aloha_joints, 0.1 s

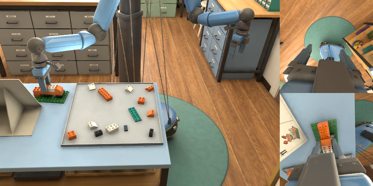R joints 91 23 79 0 -101 45, 69 -708 922, 0 0 -100, -69 72 0, 39. L joints 0 21 92 0 -113 0, 551 217 983, 0 0 -100, 0 -100 0, 94. Torso joints 770. Base. Camera 1158 -1093 1698, -58 55 -60, 67 74 2
[0.003, 0.367, 1.611, 0.000, -1.978, -0.003, 1.00, 1.594, 0.394, 1.374, -0.001, -1.767, 0.788, 0.42, 0.770, 0.000, 0.000, 0.000]

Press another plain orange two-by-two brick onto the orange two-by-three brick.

[0.003, 0.366, 1.611, 0.000, -1.978, -0.003, 1.00, 1.595, 0.394, 1.377, 0.000, -1.769, 0.787, 0.48, 0.770, 0.000, 0.000, 0.000]
